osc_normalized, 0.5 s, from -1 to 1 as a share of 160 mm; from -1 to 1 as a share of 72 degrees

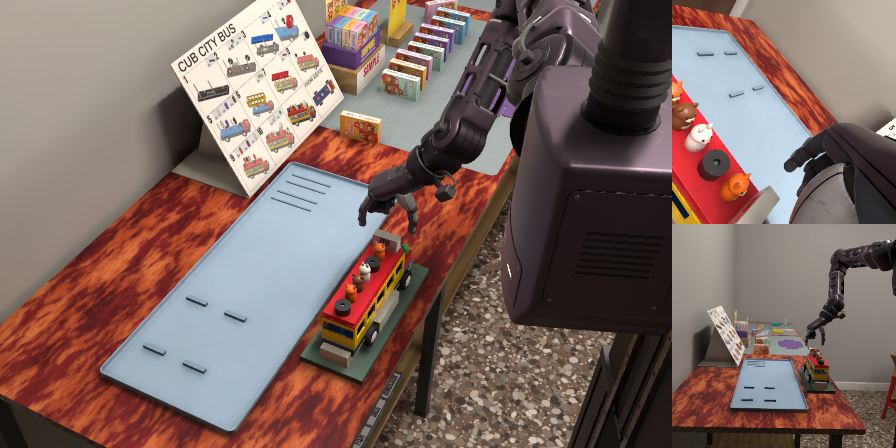R 255 -347 156, 0 0 -100, 99 -11 0, 46, tips 13 -1 104, 12 79 105, 5 36 62, -9 33 56, -18 33 50. Base. Camera 244 605 987, 7 -75 -66, -99 -10 0

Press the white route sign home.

[0.000, 0.004, -0.017, 0.000, 0.000, 0.000, 0.24, 0.001, 0.061, 0.001, 0.001, -0.059, -0.001, 0.000, 0.000, 0.000, 0.000, 0.000, 0.000, 0.000, 0.000, 0.000, 0.000, 0.000, 0.000]
